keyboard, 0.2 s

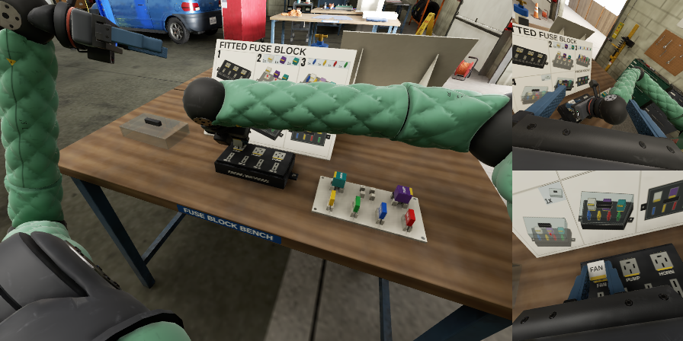R -46 337 551, 23 76 61, 93 0 -36, 27. L -189 102 495, 94 28 19, 27 -28 -92, 110. Camera 407, 0 63 77, 100 0 0

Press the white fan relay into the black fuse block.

R> f8 x27
